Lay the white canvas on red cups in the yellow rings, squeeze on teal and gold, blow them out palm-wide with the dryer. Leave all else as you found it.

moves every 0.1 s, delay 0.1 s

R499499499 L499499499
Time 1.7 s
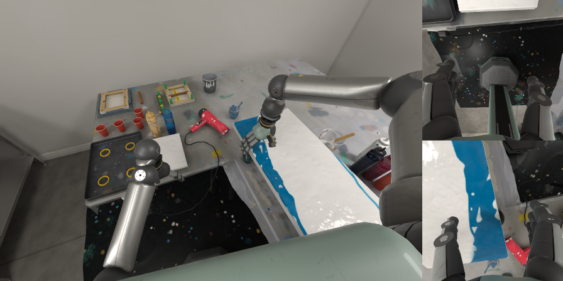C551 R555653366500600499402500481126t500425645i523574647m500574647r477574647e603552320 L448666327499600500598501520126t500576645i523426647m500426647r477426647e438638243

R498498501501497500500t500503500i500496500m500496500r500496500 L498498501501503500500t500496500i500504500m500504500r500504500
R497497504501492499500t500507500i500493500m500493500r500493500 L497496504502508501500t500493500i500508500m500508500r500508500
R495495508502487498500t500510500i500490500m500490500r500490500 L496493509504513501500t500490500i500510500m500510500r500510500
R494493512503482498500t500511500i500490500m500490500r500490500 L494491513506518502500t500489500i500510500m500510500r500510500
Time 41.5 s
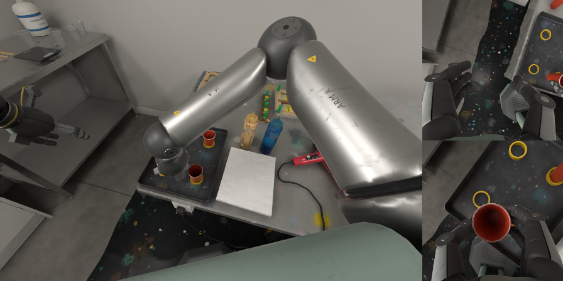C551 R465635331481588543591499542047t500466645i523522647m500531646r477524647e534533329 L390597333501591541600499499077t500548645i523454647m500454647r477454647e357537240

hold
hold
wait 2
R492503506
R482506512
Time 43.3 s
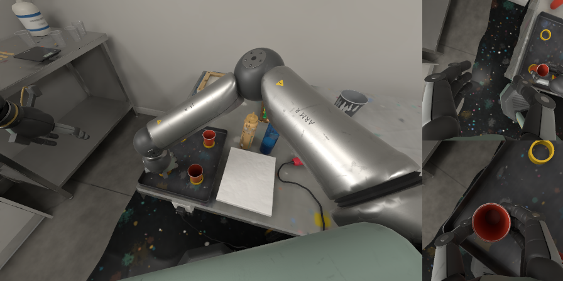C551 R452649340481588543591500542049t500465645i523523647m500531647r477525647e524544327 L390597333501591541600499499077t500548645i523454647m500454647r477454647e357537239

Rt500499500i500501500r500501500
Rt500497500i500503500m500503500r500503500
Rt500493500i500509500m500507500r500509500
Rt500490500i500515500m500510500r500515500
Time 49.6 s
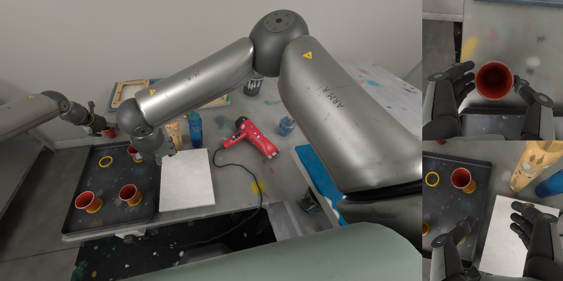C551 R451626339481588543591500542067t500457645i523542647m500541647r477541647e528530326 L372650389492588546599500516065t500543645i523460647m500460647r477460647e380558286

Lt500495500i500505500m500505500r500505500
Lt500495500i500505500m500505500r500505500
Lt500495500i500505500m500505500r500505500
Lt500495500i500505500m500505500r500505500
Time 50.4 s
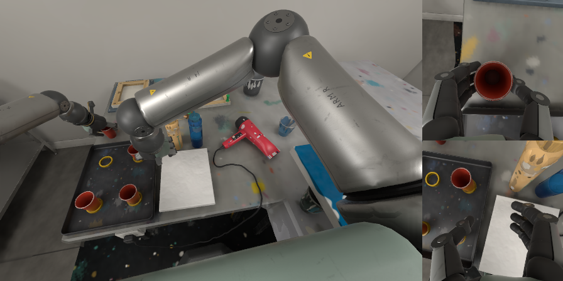C551 R451626339481588543591500542067t500457645i523542647m500541647r477541647e528530326 L372650389492588546599500516049t500535645i523471647m500468647r477471647e380558286

Li500505500r500505500
Li500505500m500499501r500505500
Li500505500r500505500
Li500505500r500500499
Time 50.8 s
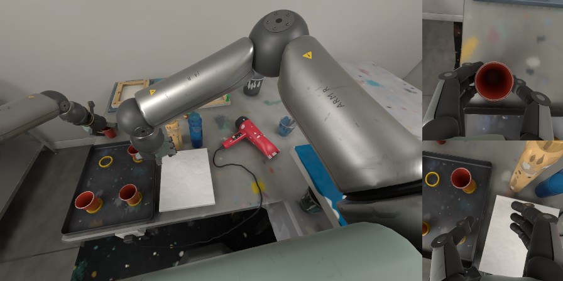C551 R451626339481588543591500542067t500457645i523542647m500541647r477541647e528530326 L372650389492588546599500516051t500536645i523477647m500467646r477476647e380558286

Lt500496500i500501500m500501500r500501500
Lt500493499i500501499m500503499r500502499
hold
Lt500493499i500503499m500503500r500504499
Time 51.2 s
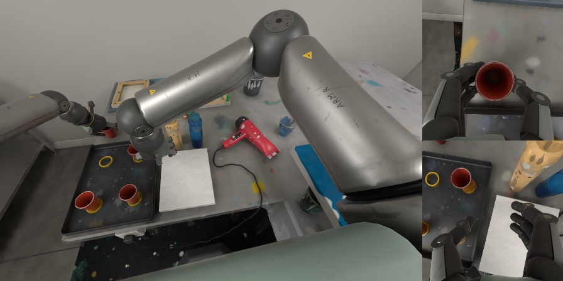C551 R451626339481588543591500542067t500457645i523542647m500541647r477541647e528530326 L372650389492588546599500516051t500536645i523478647m500467647r477477647e380558286

Li500504499r500505499
hold
Lt500495499
L501496499
L501486499
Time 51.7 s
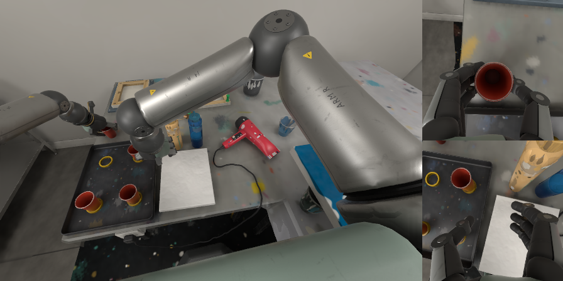C551 R451626339481588543591500542067t500457645i523542647m500541647r477541647e528530326 L372650389492588546599500516048t500535645i523478647m500469647r477477647e380558286

L501473497
L503460491
L505454485
L506454475
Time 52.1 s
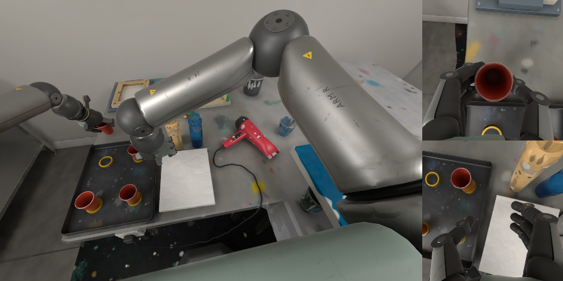C551 R451626339481588543591500542067t500457645i523542647m500541647r477541647e528530326 L372640388492588546599500516048t500535645i523478647m500469647r477477647e377552283

L507459467
L509466460
L510474455
L511484451
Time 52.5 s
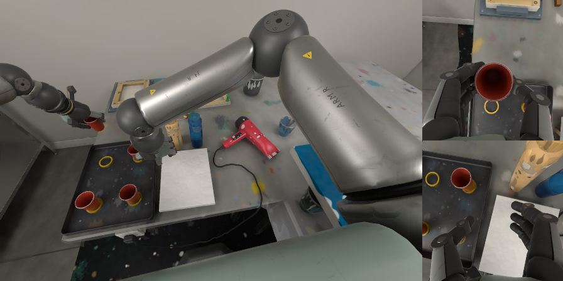C551 R451626339481588543591500542067t500457645i523542647m500541647r477541647e528530326 L375623375492588547599500516048t500535645i523478647m500469647r477477647e367544270

L511494449
L511507450
L511516452
L510525456
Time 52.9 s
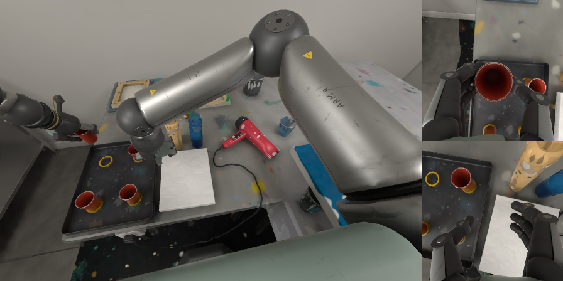C551 R451626340481588543591500542067t500457645i523542647m500541647r477541647e528530326 L379620354492588547599500516048t500535645i523478647m500469647r477477647e359544252

L509530462
L507527470
L505521477
L503511487
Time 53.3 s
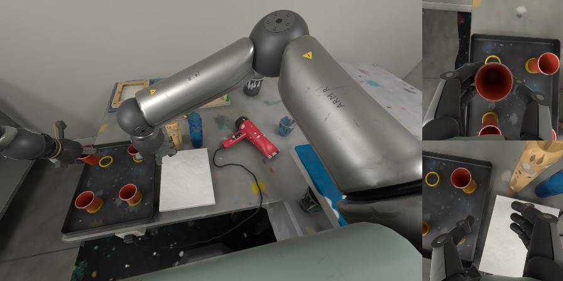C551 R452626340481588543591500542067t500457645i523542647m500541647r477541647e528530326 L382630339492588547599500516048t500535645i523478647m500469647r477477647e355550240

hold
hold
hold
hold
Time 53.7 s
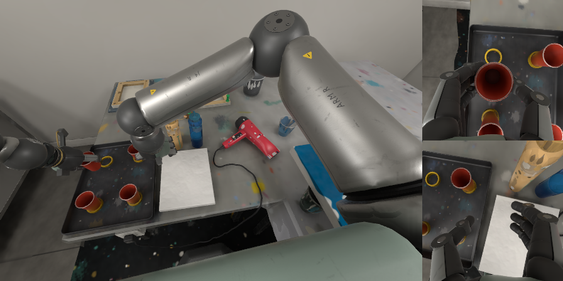C551 R452626340481588543591500542067t500457645i523542647m500541647r477541647e528530326 L383635334492588546599500516048t500535645i523478647m500469647r477477647e355551238

hold
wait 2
L500503510e503496512
L498508521
L497510527
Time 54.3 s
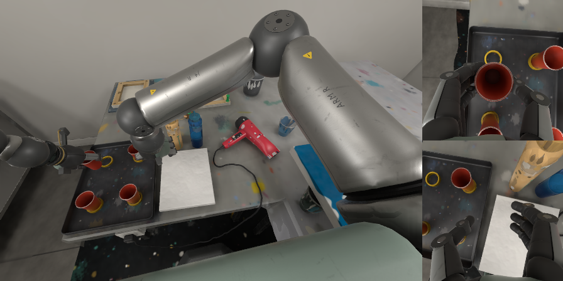C551 R452626340481588543591500542067t500457645i523542647m500541647r477541647e528530327 L382636338492588546599500516048t500535645i523478647m500469647r477477647e355550240

L497511526
L498512521
L499514513
L500515505m500503499r500504499
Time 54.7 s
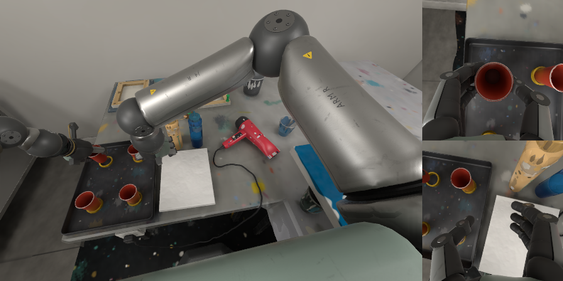C551 R452626340481588543591500542067t500457645i523542647m500541647r477541647e528530326 L381642347492589546599500516048t500535645i523478647m500469647r477477647e358551250

L501515501
L501512500
L501509499t500496500i500502500m500501500r500503500
L501504499t500499500i500501500r500501500
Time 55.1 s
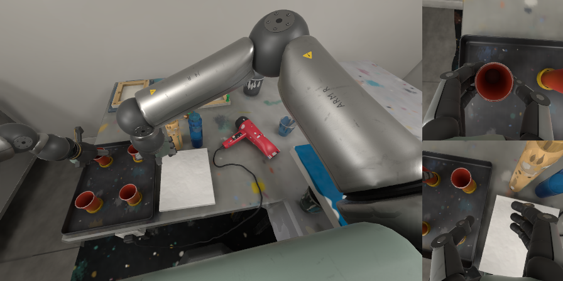C551 R452626340481588543591500542067t500457645i523542647m500541647r477541647e528530326 L381648349492588546599500516048t500535645i523478647m500469646r477478647e359553253

Lt500501500i500499500m500499500r500499500
L501499499
Lt500501500i500498500m500499500r500499500
Lt500501500m500498500r500499500
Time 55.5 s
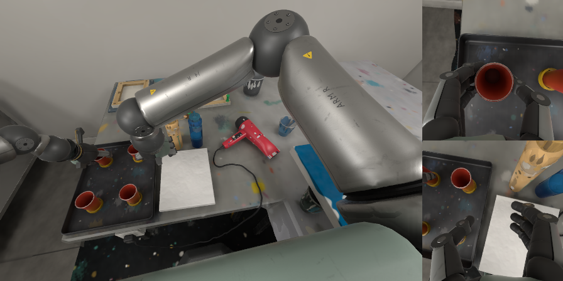C551 R452626340481588543591500542067t500457645i523542647m500541647r477541647e528530326 L381649349492588546599500516050t500536645i523477647m500468646r477476647e359554253

Lt500503500i500497500m500497500r500496500
Lt500507500i500491500m500493500r500491500
Lt500509500i500485500m500490500r500485500
Li500485500m500492500r500486500
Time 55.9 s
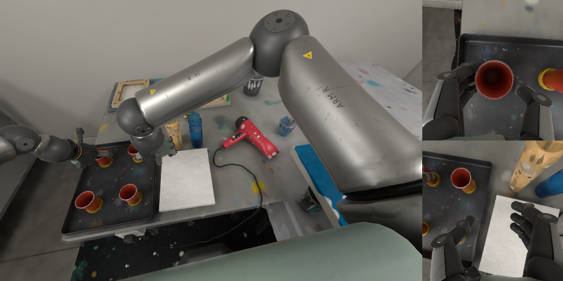C551 R452626340481588543591500542067t500457645i523542647m500541647r477541647e528530326 L381649349492588546599500516058t500540645i523472647m500464646r477471647e359554253

Lt500504500m500496500
Lt500501500
Lt500499500
Lt500498500m500501500
hold
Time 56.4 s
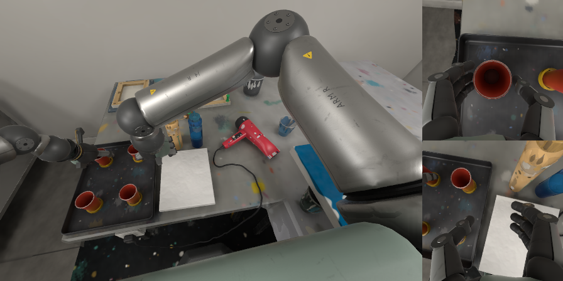C551 R452626340481588543591500542067t500457645i523542647m500541647r477541647e528530326 L381649349492588546599500516068t500544645i523460647m500459646r477459647e359554253

hold
R509500498497501503500t500497500i500503500m500504500r500504500 L501487499t500503500i500495500m500496500r500495500
R519501497494501506500t500496500i500504500 L502473499t500501500i500497500m500498500r500498500
R530502497491502509500m500504500 L507461498500500499500t500504500i500496500m500496500r500496500
R537503496487503511500 L514456496499500497500
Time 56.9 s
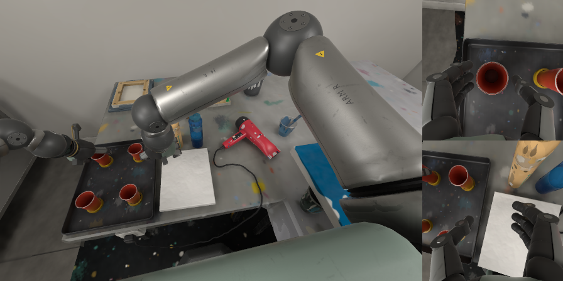C551 R457627339476589538591508541072t500455645i523544647m500544647r477544647e536531329 L381642349493588546599500516070t500544645i523457647m500457646r477457647e359552251

R545504495484503513500 L527458492498501493500e500483497
R552506494481503515500 L540463488497501489500
R555506494480504515500 L548469485496502487500
R553506494480504514500 L551476484496502487500
